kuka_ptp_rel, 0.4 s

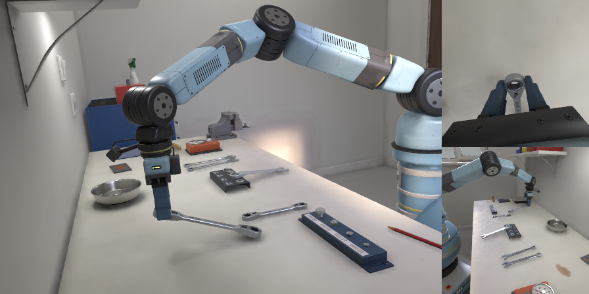R joints -26 63 51 70 -48 68 -137, 670 637 85, 0 0 -100, 58 -81 0, 37. Camera 217 1195 372, 46 -86 -22, -89 -46 -9

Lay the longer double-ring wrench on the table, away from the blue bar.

PTP_REL {A1 -1.36, A2 4.06, A3 -2.16, A4 -1.93, A5 -1.47, A6 -2.82, A7 -0.25}
GRIP(32.7)
